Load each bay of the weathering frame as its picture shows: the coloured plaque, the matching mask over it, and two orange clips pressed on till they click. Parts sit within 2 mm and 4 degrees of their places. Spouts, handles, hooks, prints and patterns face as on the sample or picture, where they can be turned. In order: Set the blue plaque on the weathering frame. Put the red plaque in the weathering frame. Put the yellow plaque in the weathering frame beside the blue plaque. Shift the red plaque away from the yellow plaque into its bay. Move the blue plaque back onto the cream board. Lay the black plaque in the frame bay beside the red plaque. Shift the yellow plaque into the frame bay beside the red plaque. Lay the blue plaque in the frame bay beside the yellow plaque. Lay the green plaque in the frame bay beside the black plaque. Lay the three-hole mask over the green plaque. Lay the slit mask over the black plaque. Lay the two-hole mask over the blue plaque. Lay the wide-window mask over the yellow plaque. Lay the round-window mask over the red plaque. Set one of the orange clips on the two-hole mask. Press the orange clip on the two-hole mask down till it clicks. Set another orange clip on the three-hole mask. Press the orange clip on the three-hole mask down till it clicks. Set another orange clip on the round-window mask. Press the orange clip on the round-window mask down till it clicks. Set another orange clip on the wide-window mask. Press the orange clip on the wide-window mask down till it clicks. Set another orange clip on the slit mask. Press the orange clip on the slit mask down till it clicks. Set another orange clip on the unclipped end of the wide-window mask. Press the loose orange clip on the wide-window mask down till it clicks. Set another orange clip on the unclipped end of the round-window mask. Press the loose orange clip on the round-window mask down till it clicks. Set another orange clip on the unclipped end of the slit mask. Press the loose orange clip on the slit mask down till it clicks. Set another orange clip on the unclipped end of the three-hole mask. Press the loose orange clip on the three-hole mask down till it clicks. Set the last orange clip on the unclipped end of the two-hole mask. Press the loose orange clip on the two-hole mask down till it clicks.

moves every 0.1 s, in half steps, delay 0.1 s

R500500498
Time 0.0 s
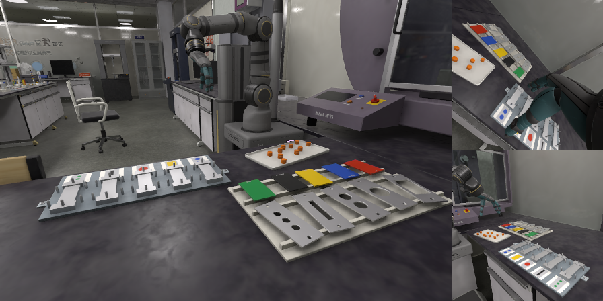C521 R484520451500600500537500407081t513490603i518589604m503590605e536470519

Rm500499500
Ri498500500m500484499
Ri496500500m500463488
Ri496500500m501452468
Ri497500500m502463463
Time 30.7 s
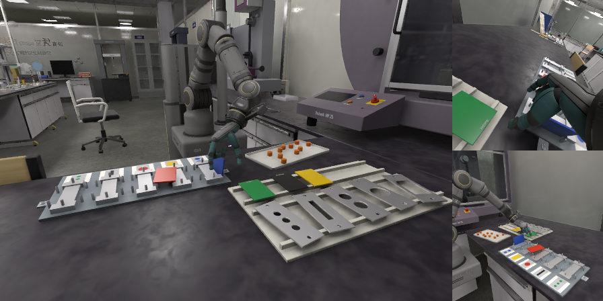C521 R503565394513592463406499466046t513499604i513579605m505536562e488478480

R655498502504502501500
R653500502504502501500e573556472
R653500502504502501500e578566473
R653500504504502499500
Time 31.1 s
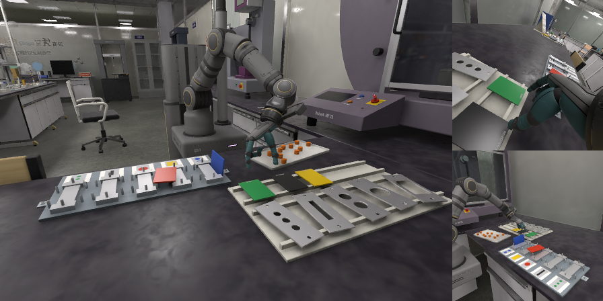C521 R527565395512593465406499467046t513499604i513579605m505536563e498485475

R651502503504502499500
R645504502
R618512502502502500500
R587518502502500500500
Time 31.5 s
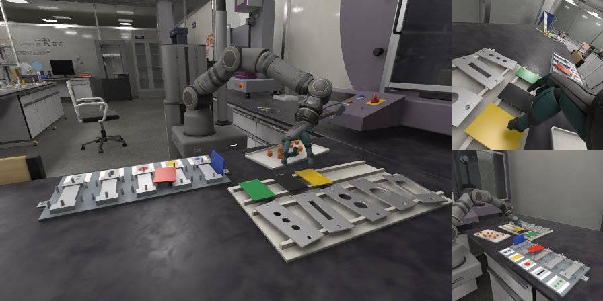C521 R551565395511594467405500468046t513499604i513579605m505536563e511499471

R549520500
R525520500
hold
hold
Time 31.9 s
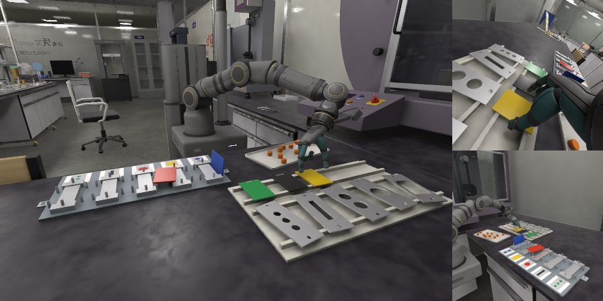C521 R560569395511594468405500468046t513499604i513579605m505536563e518510469

R500502498
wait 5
R498498499
hold
hold
hold
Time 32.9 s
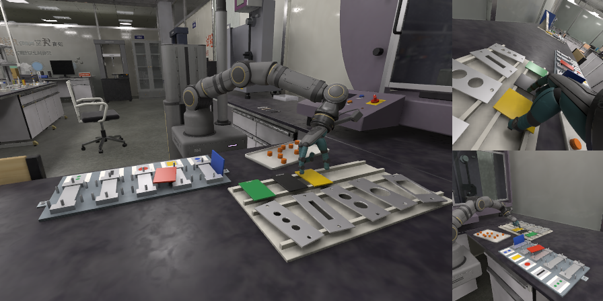C521 R560569395511594468405500468046t513499604i513579605m505536563e518511468

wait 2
R496512501
R496524499
R496530499
R498528499
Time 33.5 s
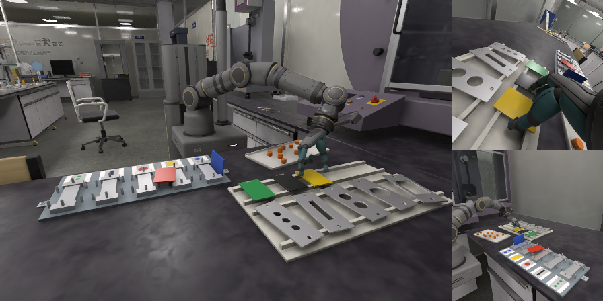C521 R559571395511594468405500468046t513499604i513579605m505536563e518511468

R498518500
hold
hold
hold
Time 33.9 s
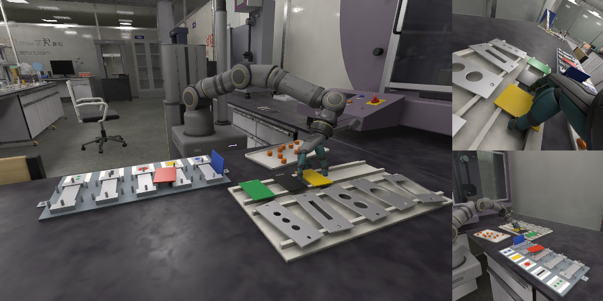C521 R559574395511594468405500468046t513499604i513579605m505536563e518512468

hold
Rt500503500i500497500
Rt500505500i500495500
Rt500505500i500495500
Rt500505500i500495500
Rt500505500i500495500
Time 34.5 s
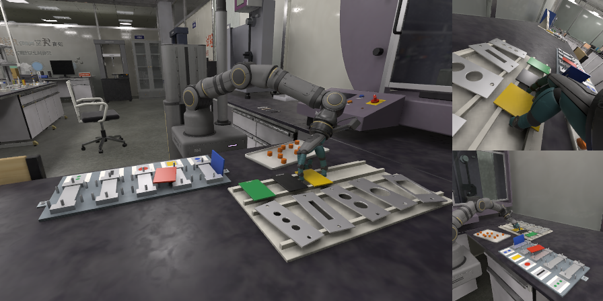C521 R559575395511594468405500468038t513504604i513574605m505536563e518512468

Ri500495500
Rt500502500i500497500
Rt500507500i500492500m500500498
Rt500513500i501487500m500500497
Rt500514499i501486499
R498496499t501515499i501485499m500500497
R494474499m500500497
